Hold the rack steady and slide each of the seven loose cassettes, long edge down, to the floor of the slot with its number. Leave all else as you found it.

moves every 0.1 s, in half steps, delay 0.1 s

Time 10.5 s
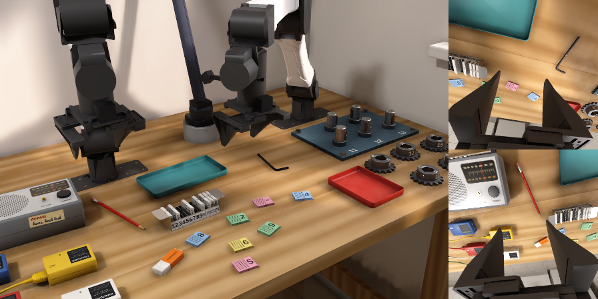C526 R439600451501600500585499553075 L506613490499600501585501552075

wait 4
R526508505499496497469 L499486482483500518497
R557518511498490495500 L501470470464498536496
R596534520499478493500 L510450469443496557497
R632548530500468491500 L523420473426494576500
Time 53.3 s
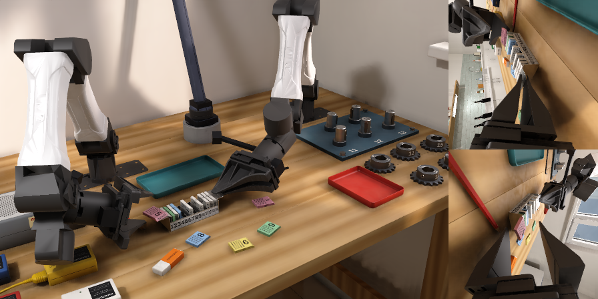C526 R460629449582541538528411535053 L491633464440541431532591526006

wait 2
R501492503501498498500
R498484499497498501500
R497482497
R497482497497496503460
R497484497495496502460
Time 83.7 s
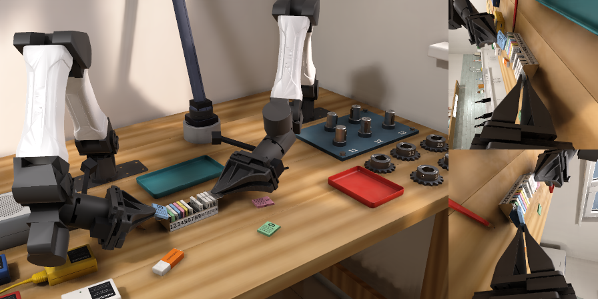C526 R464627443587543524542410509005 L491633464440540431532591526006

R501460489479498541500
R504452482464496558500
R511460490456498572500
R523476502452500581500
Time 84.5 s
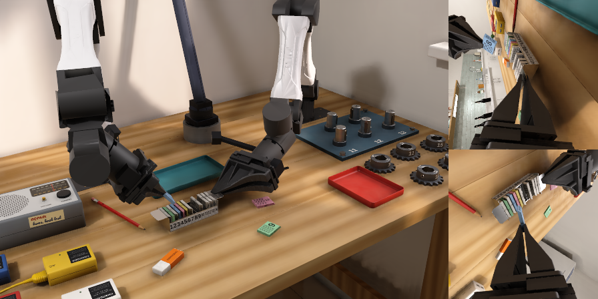C526 R471618447558580511572442538005 L491633464440540431532591526006

R535500514443508586500
R532502521447504581500
R531502519457498564500
R529500518469494543500
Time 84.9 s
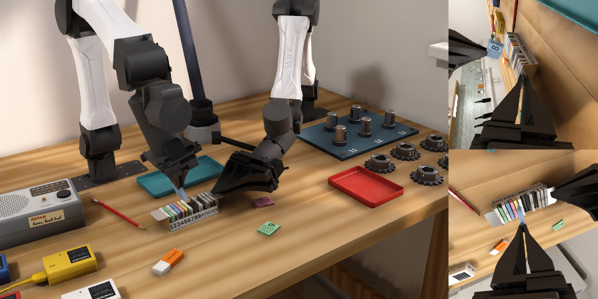C526 R479619453528596494583479551005 L491633464440540431532591526006

R518512513
R507526510492500518500
R498526504
R493522501
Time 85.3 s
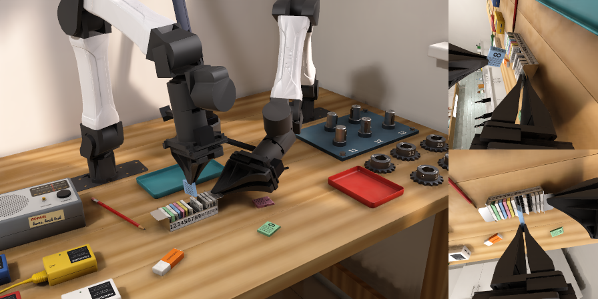C526 R483619456517597485583494556005 L491633464440540431532591526006

R494518499499502506500
hold
hold
R497514501
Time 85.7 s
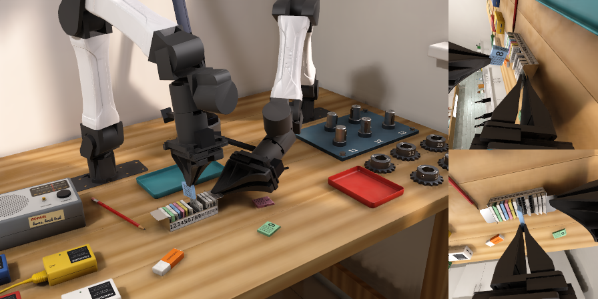C526 R482620456515598484583496555005 L491633464440540431532591526006

R498512499
R502508495497500492500
R507506490494498484500
R508512488493498481500
R506520492
R506526492495498487500
R504536495501498494500
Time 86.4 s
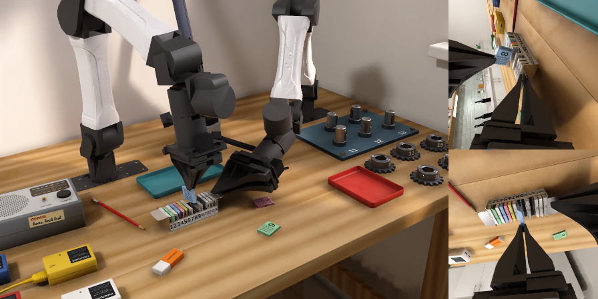C526 R482622455518597484583494555005 L491633464440540431532591526006

R501536498503498499500
R499530502504498500500
R497524501
hold
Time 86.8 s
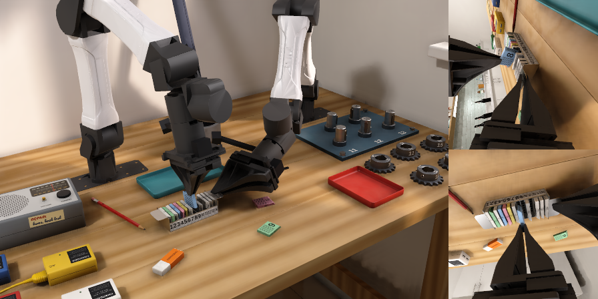C526 R482625455520596483583493555005 L491633464440540431532591526006

hold
R491506500503496499500
R485500500502496496500
R476504504510496507500
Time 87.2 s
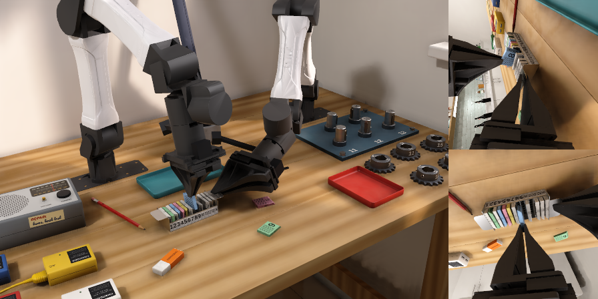C526 R482626455520597483583492555005 L491633464440540431532591526006

R471512511519496515500
R473514516529496522500
R479518517538496526500
R489518510540496527500
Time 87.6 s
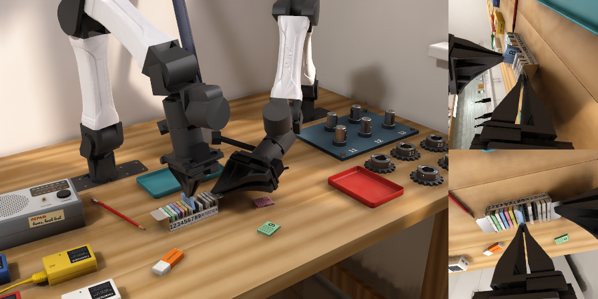C526 R481627455517598490583491555005 L491633464440540431532591526006

R496520505538496522500
R500522500
R504522495
R504516495
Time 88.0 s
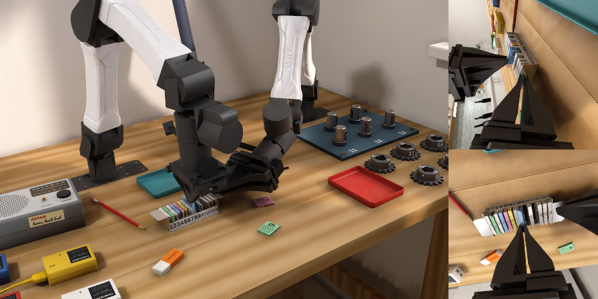C526 R482630455509600503583491555005 L491633464440540431532591526006

hold
hold
hold
R502500496503500499510
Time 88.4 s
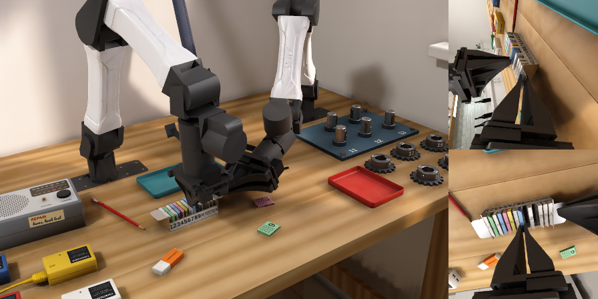C526 R482631454507600505583491555005 L491633464440540431532591526006

R502494496501500498508
R499480497
R501466498498504499500
R512460497499526502500
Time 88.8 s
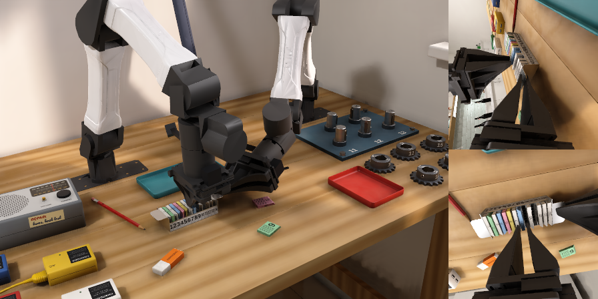C526 R482631455508600506583490555013 L491633464440540431532591526006

R531460494498554505531
R552464488498588508500
R569476483498618508500
R581490478501636512500
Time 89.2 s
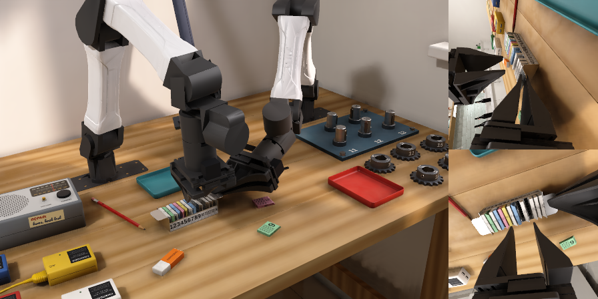C526 R486626454508600503593491536044 L491633464440540431532591526006

R589504475504644511500
R594510473505642513500
R602508470505636513500
R615506469504626511500
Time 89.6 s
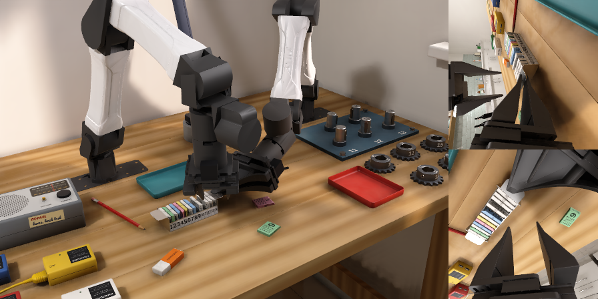C526 R497626451506600501598494482044 L491633464440540431532591526006

R626508470502612510500
R617520475503588508500
R601536480503566508500
R571550484501542507500
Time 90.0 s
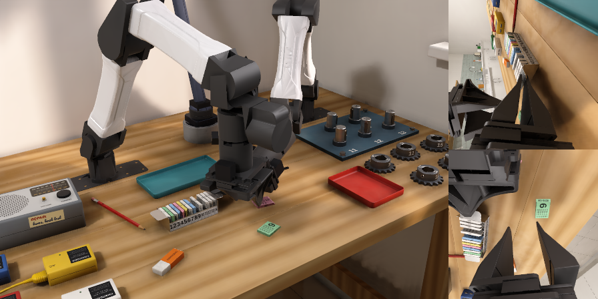C526 R513626447506600500584495445044 L491633464440540431532591526006

R542558486502526505500
R520552489
R511538490498508504500
hold
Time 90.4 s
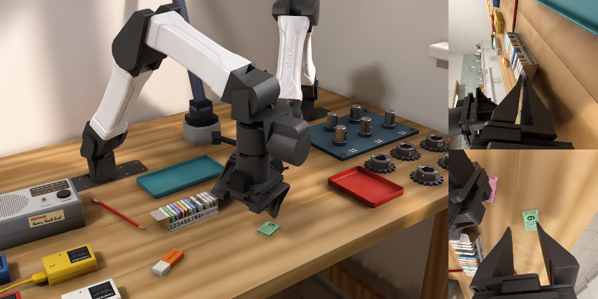C526 R518632447503600501578498438044 L491633464440540431532591526006

hold
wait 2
R504526491502506501500
R505532485503508497500
R507542479502510495500
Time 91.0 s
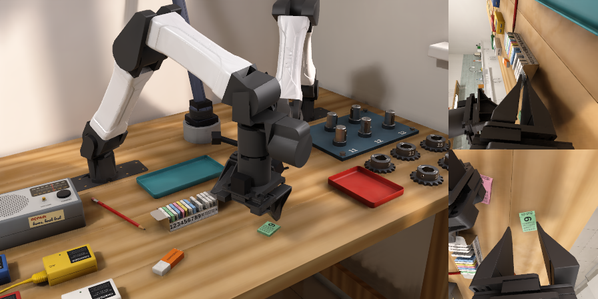C526 R518632446504600500578497437044 L491633464440540431532591526006

R509550480
R507554485503508497500
R501556494
R498550499505506502500
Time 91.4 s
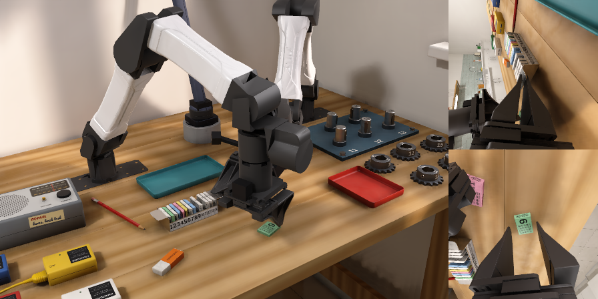C526 R519635444506600499576495435044 L491633464440540431532591526006

R495540502505504502481
R495532502
R495526502505504502500
hold
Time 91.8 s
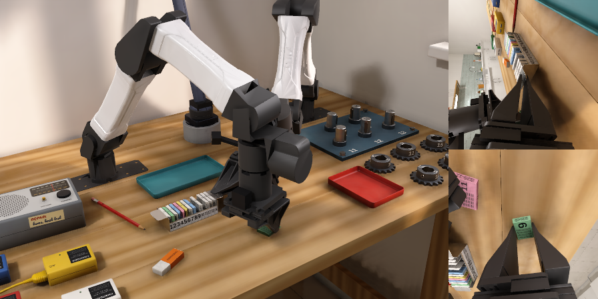C526 R519638443506600500576496435028 L491633464440540431532591526006

R497520501
R498496499503504499496
R501470498502504496500
R497452501
R496438505501502498500
R494414499498494495500
R490394493492482488500
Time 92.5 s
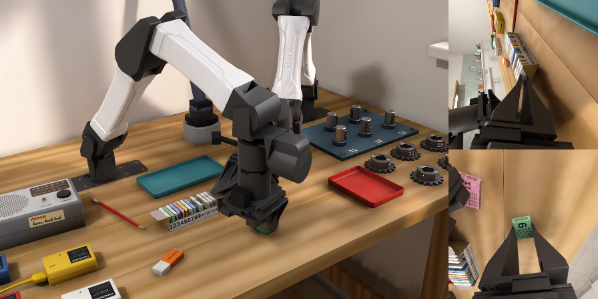C526 R518636444504600501576498435028 L491633464440540431532591525006

R455402493490460484500
R410422499490434484500
R369452504489416486500
R333484514491404491500
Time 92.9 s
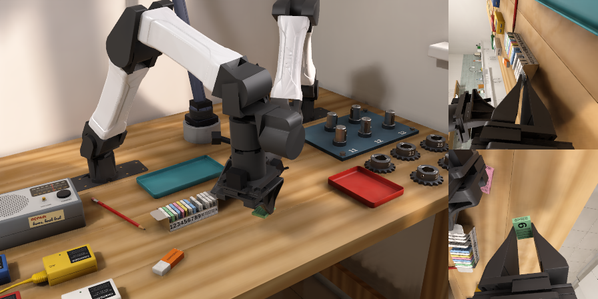C526 R512625443510599497584490447028 L491633464440540431532591525006

R324504519492400494500
R330508517491398491500
R338502512488398488500
R347498507487402485500
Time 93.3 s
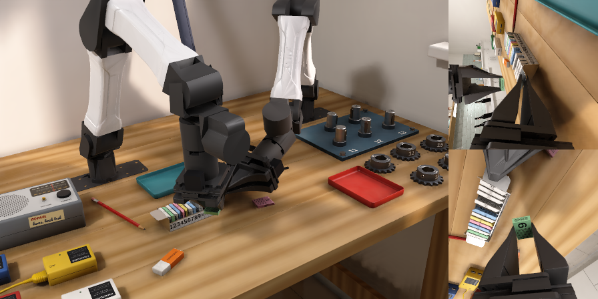C526 R487627445509600501598491480028 L491633464440540431532591525006

R357500505487412485500
R371502503488426488500
R404506502491448491500
R440508501494470493500
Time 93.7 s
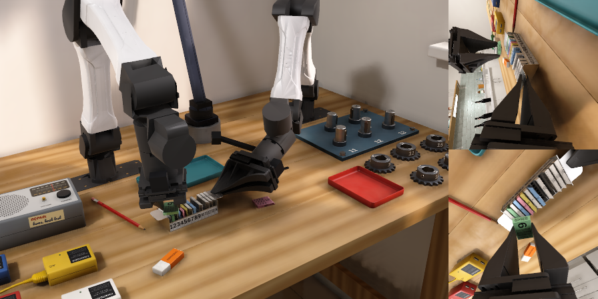C526 R470627446512599501599488507028 L491633464440540431532591525006

R468514503498482495500
R487518505503492497500
R496518505
hold
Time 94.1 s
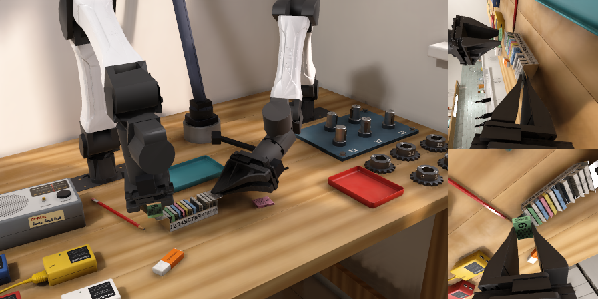C526 R465629446512599502598487516028 L491633464440540431532591525006

hold
R496510498496498498500
R496508494492498498500
R496516498495496502500
R498522504498494504525
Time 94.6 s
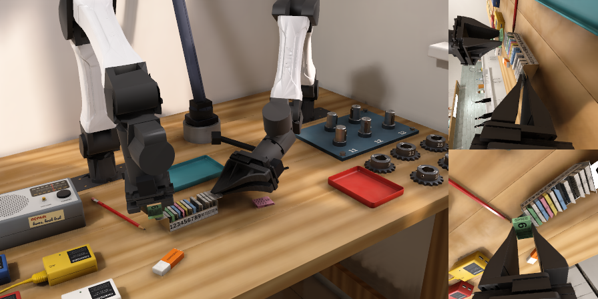C526 R465629446513599502598487516028 L491633464440540431532591525006

R500520504
R498518504501494503500
hold
R498512504503494499500
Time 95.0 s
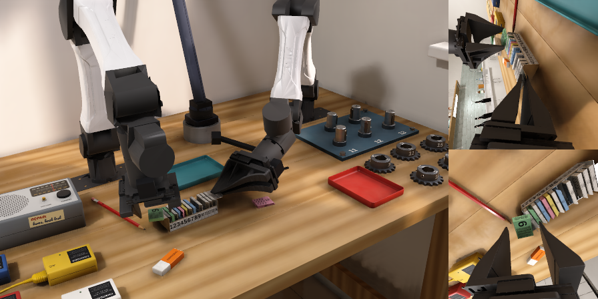C526 R465631446513599501598487517053 L491633464440540431532591525006

R506496501504490478500
R514480498506486452500
R518474495512482422500
R515470491516480397500
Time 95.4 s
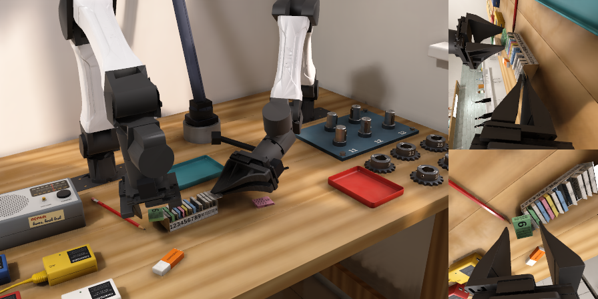C526 R465630446518598503597482518053 L491633464440540431532591525006

R512464492518480383500
R511460494517480376500
R511464496519482377500
R507470499521486382500
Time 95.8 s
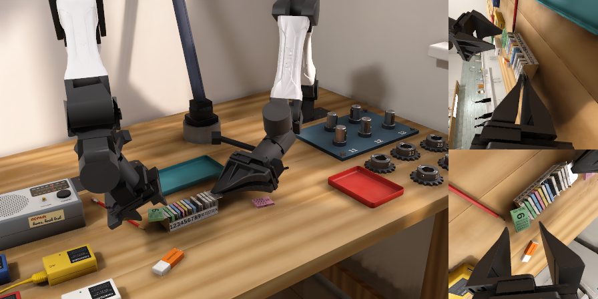C526 R463627443556582511580443518053 L491633464440540431532591525006

R505476494518492398500
R504482486514498416500
R504488486510500441500
R506494492509500462500
